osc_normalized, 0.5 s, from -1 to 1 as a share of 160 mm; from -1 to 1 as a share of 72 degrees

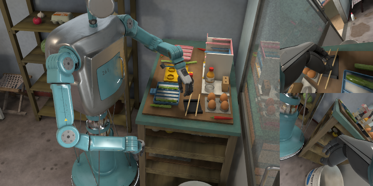R 351 -117 684, 0 0 -100, -10 100 0, 19, tips 15 30 124, 24 64 125, 6 64 126. L 441 239 896, 0 0 -100, -90 43 0, 20, tips 15 -29 125, 24 -64 125, 6 -64 126. Base. Camera 891 -976 1836, -42 69 -59, 87 50 -3

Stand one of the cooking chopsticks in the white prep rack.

[0.000, 0.000, 0.000, 0.000, 0.000, 0.000, 0.60, 0.000, 0.000, 0.000, 0.000, 0.000, 0.000, 0.000, 0.000, 0.000, 0.113, 0.050, -0.060, 0.000, 0.000, 0.112, 0.59, 0.000, 0.000, 0.000, 0.000, 0.000, 0.000, 0.000, 0.000, 0.000, 0.000, 0.000, 0.000]
